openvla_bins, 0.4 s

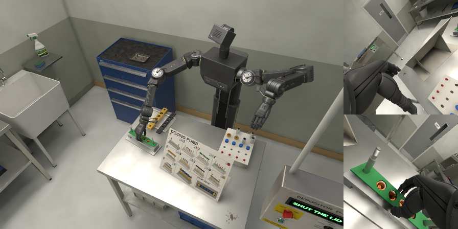R -208 163 1568, 2 67 74, -58 61 -53, 35, tips 13 14 104, 19 62 105, 5 62 105, -8 36 47, -19 35 43. L 450 36 1174, 5 69 72, 64 -58 50, 81, tips 13 10 103, 18 -89 104, 3 -90 105, -11 -90 102, -24 -88 86. Base. Camera 2197, -5 -69 -72

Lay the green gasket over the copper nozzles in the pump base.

127 129 130 128 128 128 64 127 127 128 128 128 128 128 128 128 128 128 128 128 128 128 128 128 128 128 128 128 255 128 128 128 128 128 128 128 128 128 128 128 128 128 128 128 128 128 128
